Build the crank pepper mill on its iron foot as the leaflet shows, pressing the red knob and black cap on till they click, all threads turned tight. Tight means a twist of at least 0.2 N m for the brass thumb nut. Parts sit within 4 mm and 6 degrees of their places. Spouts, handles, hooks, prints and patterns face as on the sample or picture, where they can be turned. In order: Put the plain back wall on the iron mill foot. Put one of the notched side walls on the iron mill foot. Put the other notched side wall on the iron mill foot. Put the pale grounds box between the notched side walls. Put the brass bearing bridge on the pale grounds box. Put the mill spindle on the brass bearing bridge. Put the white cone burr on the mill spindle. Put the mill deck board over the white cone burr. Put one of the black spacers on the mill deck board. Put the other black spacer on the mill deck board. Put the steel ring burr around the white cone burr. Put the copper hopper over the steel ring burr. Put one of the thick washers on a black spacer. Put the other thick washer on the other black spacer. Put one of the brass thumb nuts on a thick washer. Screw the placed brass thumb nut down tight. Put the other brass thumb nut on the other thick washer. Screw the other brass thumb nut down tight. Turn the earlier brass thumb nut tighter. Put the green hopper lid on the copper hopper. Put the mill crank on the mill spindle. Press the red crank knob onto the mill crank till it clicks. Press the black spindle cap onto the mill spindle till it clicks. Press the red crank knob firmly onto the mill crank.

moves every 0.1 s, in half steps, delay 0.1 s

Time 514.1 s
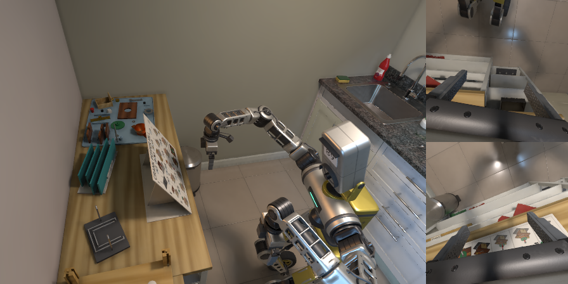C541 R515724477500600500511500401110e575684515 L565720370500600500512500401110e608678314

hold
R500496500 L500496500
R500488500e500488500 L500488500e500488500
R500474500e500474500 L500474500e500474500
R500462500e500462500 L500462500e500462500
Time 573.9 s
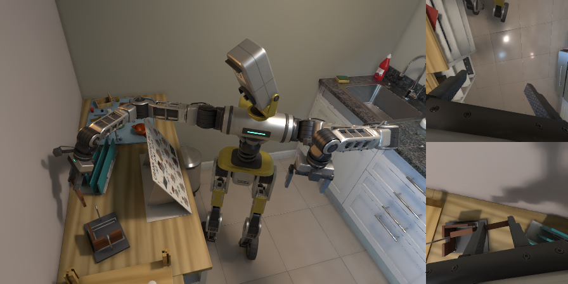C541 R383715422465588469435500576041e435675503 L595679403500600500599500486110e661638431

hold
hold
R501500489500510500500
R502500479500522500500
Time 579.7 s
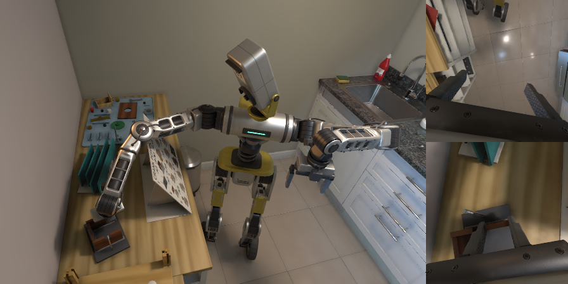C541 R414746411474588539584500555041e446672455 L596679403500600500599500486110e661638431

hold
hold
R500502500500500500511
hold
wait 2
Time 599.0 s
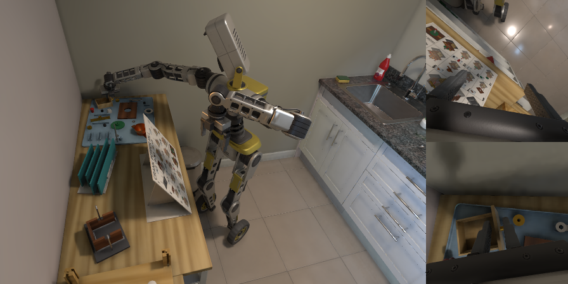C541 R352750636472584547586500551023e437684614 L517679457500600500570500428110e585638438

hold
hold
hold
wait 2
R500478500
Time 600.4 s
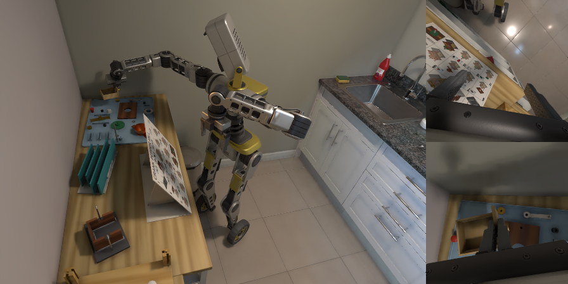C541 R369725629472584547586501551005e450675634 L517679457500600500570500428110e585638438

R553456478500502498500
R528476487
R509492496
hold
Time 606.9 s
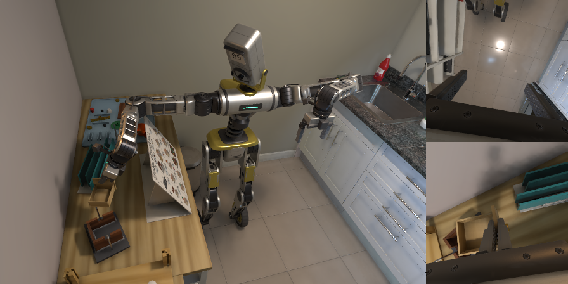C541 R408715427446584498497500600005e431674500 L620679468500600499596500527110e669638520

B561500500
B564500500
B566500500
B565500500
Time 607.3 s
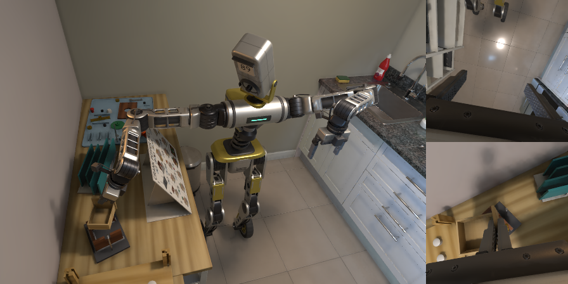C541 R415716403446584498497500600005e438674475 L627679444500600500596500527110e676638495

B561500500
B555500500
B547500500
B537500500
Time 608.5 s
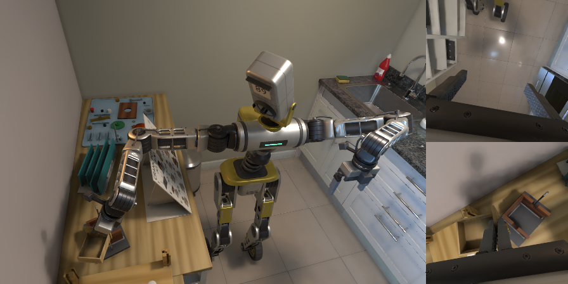C541 R416716380446584503505500600005e445674450 L631679401500600500598500519110e684638449

B501500431
B500500434
B500500443
B500500455
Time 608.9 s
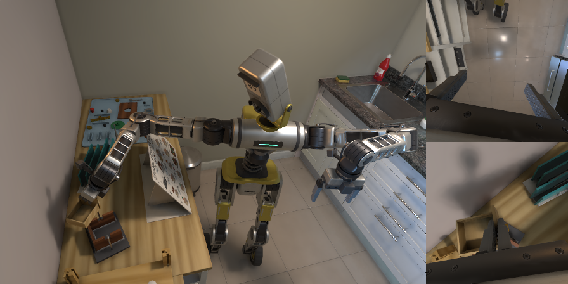C541 R398716413447584514525500597005e441674476 L613679391500600500600500499110e675638426

B500500471
R503500495 L503502499 B500500488
R503498495
R502498497 L503500499
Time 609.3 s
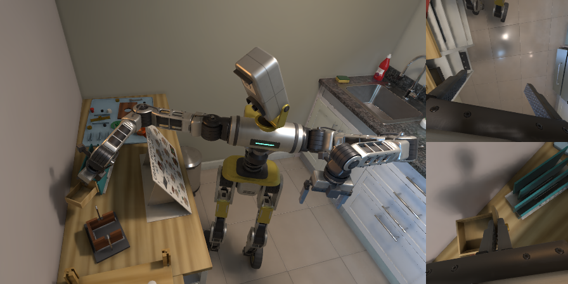C541 R392716430449584518534500594005e441674488 L604679388500600500599500489110e669638417

hold
hold
hold
hold
R500480500
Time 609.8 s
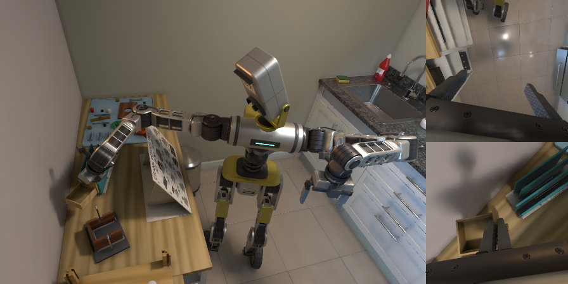C541 R393716429449584519534500594005e441674487 L605679388500600500599500490110e669638417

R500462496500502500500
R504468468500510500500
R509486436500520500500
R517504418500528500500
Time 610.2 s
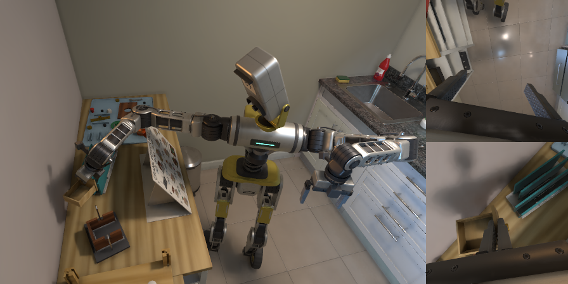C541 R393710426450584520537500593005e440674484 L605679388500600500599500490110e669638417

R526516418500532500500
R541522431499534502500
R557524445499536502500
R571526464500536500500
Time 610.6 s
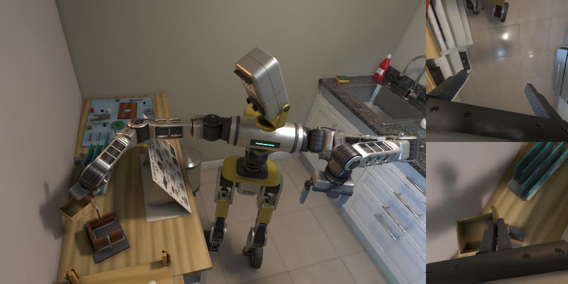C541 R398713410456584531557500582005e441676462 L605679387500600500599500490110e669638417

R580528481500534500500e508500466
R585534500500532500500e504488489 Le500500500
R587540513500530500500e499486502
R572556518500524500500e497502505
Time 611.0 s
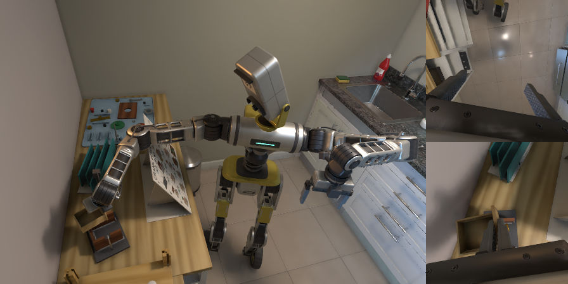C541 R415719405464584541576500565005e443676454 L605679387500600500599500490110e669638417

R551572515499516497500e498512503
R526584510499510497500
R510584503
R502562501
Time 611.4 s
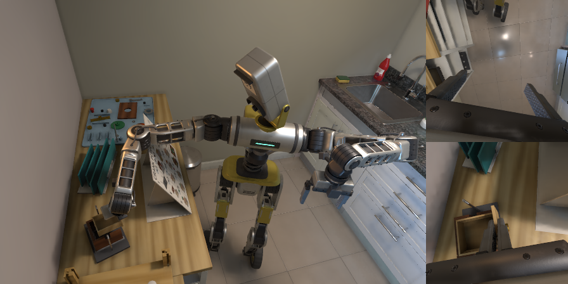C541 R426733408470584546583500555005e443678454 L605679388500600500599500490110e669638417

R501534498
R501512498
hold
hold
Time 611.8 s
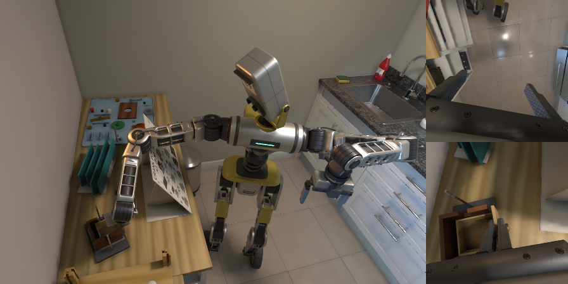C541 R427743408470584545584500555005e444680453 L605679388500600500599500490110e669638417

hold
Re500490496
Re499478493
Re500476496
Re501478494 Le498500499
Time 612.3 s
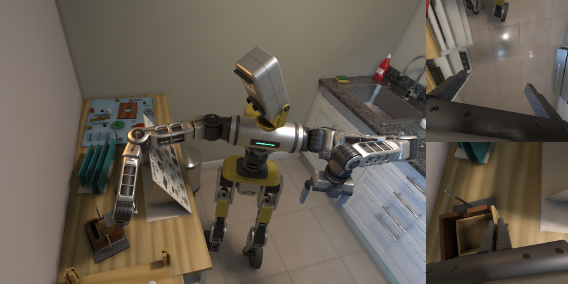C541 R427743408470584545584500555005e444678453 L605679388500600500599500490110e669638417

Re502476492 Le498498499
Re504476493
Re504478493
Re505474491
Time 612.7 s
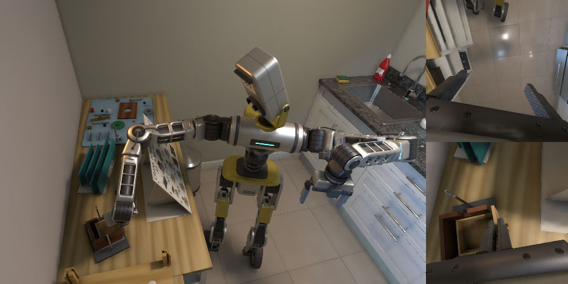C541 R427742408470584545584500555005e444673451 L605679388500600500599500490110e669638417

Re505478491
hold
hold
hold
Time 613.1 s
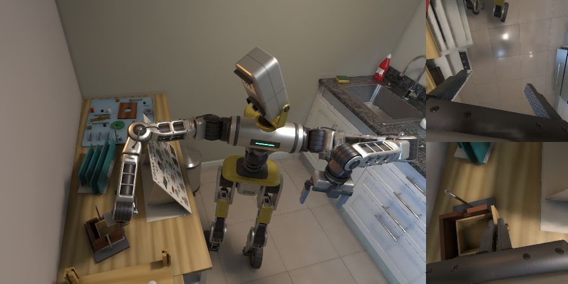C541 R427742408470584545584500555005e445669450 L605679388500600500599500490110e669638417

hold
R499508502
R499516502
R497518501
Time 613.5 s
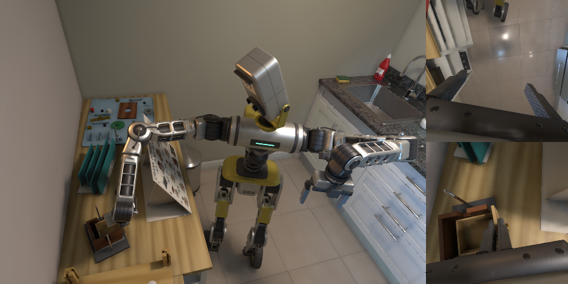C541 R427744408470584545584500555005e445669450 L605679388500600500599500490110e669638417

R498514499
R500512500e499512497
R498512499e499514497
R495508497e499514497
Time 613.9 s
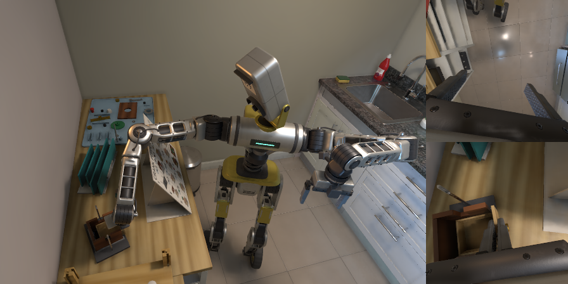C541 R426747408470584546584500555005e445671449 L605679388500600500599500490110e669638417

R492502493e500512496
R491500495
R491500495
R492500493
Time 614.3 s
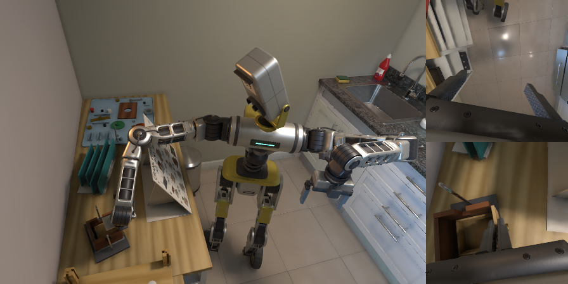C541 R425748407470584545584500555005e445673448 L605679388500600500599500490110e669638417

R494502494
hold
hold
R497502498499498502500
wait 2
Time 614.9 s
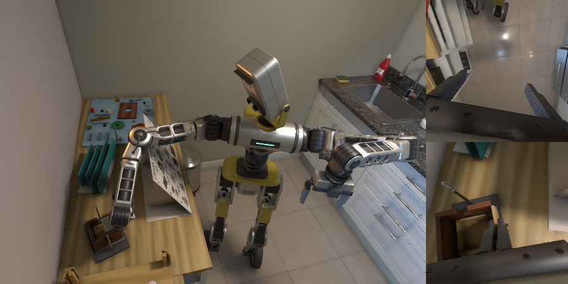C541 R424748407471584546584500554005e446673447 L605679388500600500599500490110e669638417

R498500499
R503500499
hold
hold
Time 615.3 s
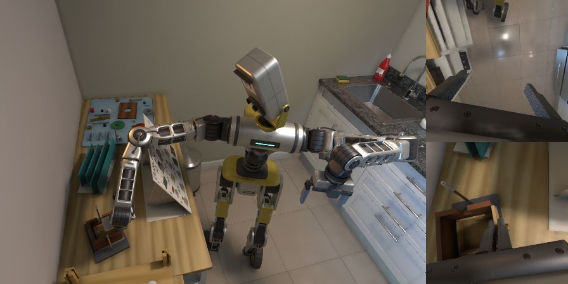C541 R424748406470584545584500555005e446673448 L605679388500600500599500490110e669638417

R497498498
R495500497
R497502498
hold
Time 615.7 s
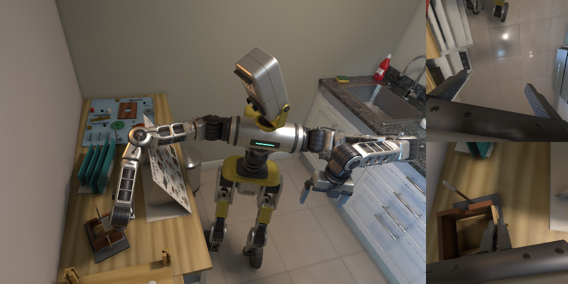C541 R424748406470584545584500555005e446673447 L605679388500600500599500490110e669638417

hold
R500502500500500500511
hold
hold
hold
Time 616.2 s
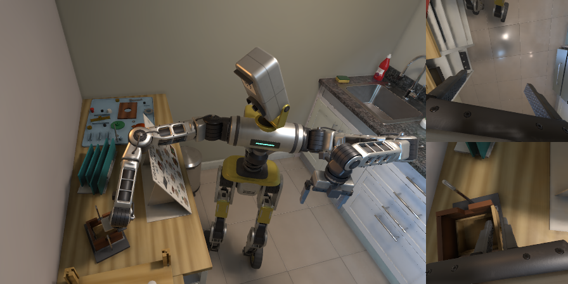C541 R424748406470584546584500555016e446673447 L605679388500600500599500490110e669638417

R500488500
R500466500
R492440502
R477422508
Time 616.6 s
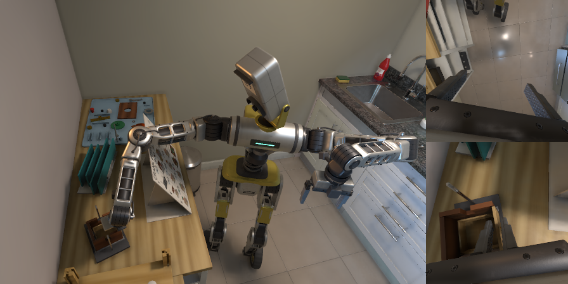C541 R424745406470584545584500555016e446672448 L605679387500600500599500490110e669638417

R453422517
R429434528
R410456536
R400478538
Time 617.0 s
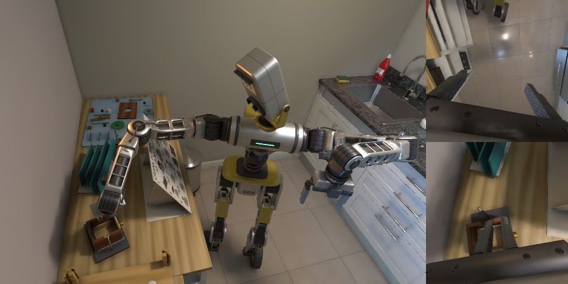C541 R415729409470584545584500555016e444669454 L605679388500600500599500490110e669638417

R405490533
R419494530
R444496521
R474498508
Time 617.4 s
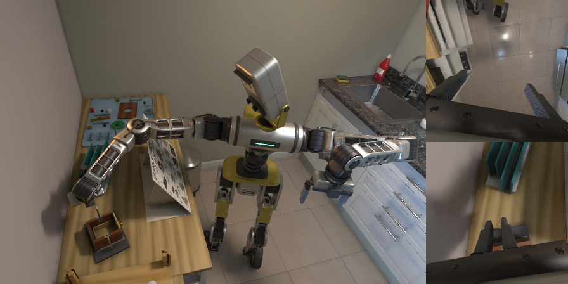C541 R395726417471584546584500555016e443670456 L605679388500600500599500490110e669638417

hold
hold
hold
hold
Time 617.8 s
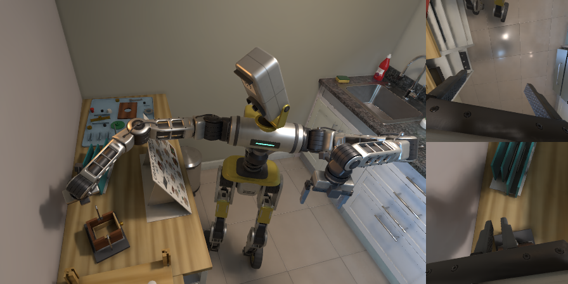C541 R392725418470584545584500555016e443670455 L605679388500600500599500490110e669638417

B500500501
B500500509
B500500524
B500500541
R502500497 L503500499 B500500555
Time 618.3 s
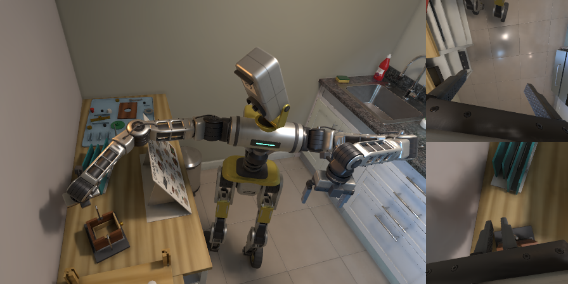C541 R394726413469584544582500557016e444670452 L608679389500600500600500493110e671638420

R502500497 L504500501 B500500564
B500500569
R501498498 B500500569
B500500564
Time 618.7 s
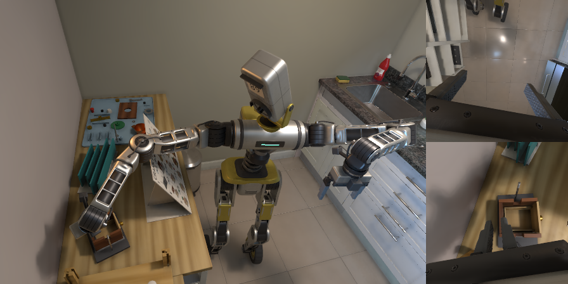C541 R410726381461584538570500571016e452670429 L624679397500600500599500511110e681638440

R500500500 B500500555
B500500542
R497502503 L497500500 B500500526
B498500510
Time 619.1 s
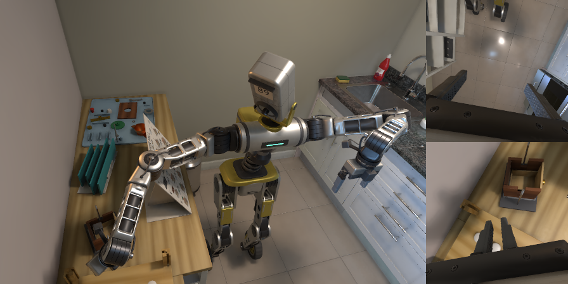C541 R429725356455584531557500582016e463670410 L638679407500600500596500527110e687638458

R495500504 L496500498 B490500500
B477500498
B462500500
B450500501
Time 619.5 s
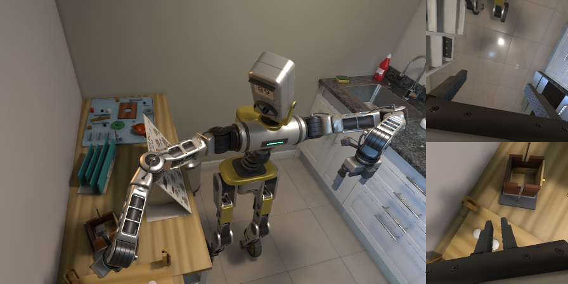C541 R429726358455584531556500583016e462670413 L638679411500600500596500529110e686638464

B442500501
B439500500
B441500500
B447500500
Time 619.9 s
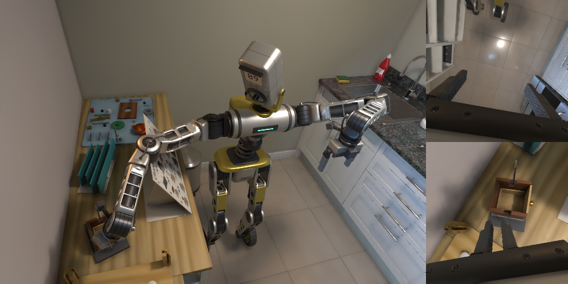C541 R423725380455584530556500583016e456670435 L631679434500600500596500529110e679638486

B456500501
B468500501
B483500500
R502502496 B495500497
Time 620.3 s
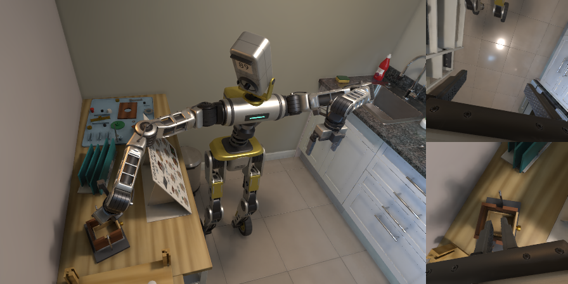C541 R417725399455584530556500583016e450670453 L625679454500600499596500529110e673638506

B501500491
B502500481
B500500470
R497500505 B499500460
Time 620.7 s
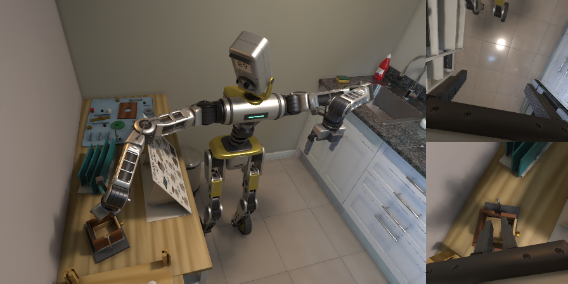C541 R414725403455584531558500582016e448670457 L623679452500600500596500526110e673638503

B499500451
L499500499 B500500443
B500500436
R499500501 B500500430
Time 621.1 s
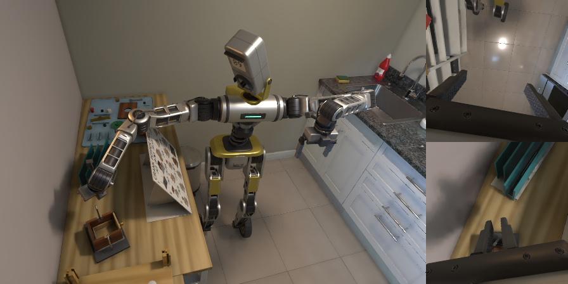C541 R397725426460584537569500573016e439670474 L612679444500600500599500513110e668638488

B500500425
R499500502 B500500422
B500500419
B500500418
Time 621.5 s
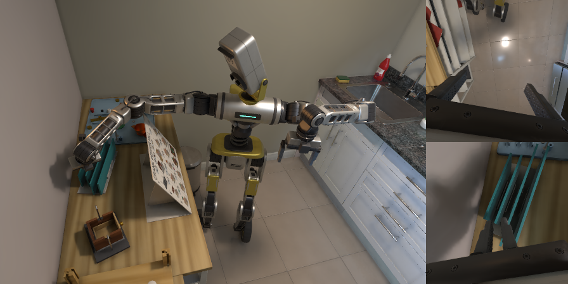C541 R379725463469584545583500556016e429670501 L592679434500600500600500491110e656638464

R499500502 B500500419
B500500421
R500500500 L500500500 B500500424
B500500428
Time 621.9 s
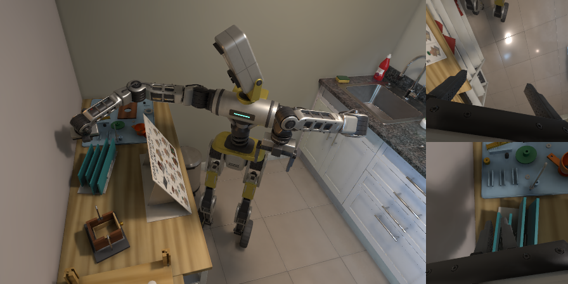C541 R368725508481584551594500534016e426670533 L568679429500600500594500467110e638638443

B500500434
B500500440
R500500498 B500500448
B500500457
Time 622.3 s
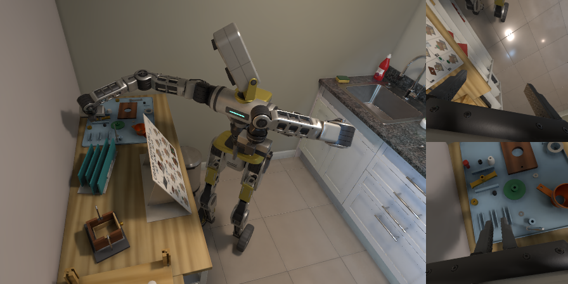C541 R367726546492584554599500515016e430670559 L548679428500600500586500449110e619638428

R500500496 L502500500 B500500467
B500500477
B500500487
R500498498 L502500498
